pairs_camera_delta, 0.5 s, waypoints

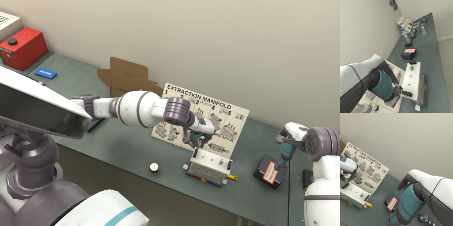R 364 130 795, -11 65 75, 34 -69 64, 59, tips 22 3 153, 21 113 155, 9 54 93. L 124 126 1016, -8 63 78, -94 21 -26, 0, tips 22 -46 153, 24 -72 154, 9 -56 79. Camera 1063, 11 -64 -76

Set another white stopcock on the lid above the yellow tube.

R: position x=+0 y=+0 z=+0 rotation rx=+0.1 ry=+0.0 rz=+0.0 grip=-1 thumb thumb_x=+0 thumb_y=+0 thumb_z=+0 index index_x=+0 index_y=+0 index_z=+0 middle middle_x=+0 middle_y=+0 middle_z=+0 | L: position x=+71 y=+38 z=+2 rotation rx=-1.5 ry=+5.7 rz=+5.6 grip=+1 thumb thumb_x=+3 thumb_y=-22 thumb_z=-8 index index_x=+4 index_y=+21 index_z=-8 middle middle_x=+0 middle_y=+0 middle_z=+0
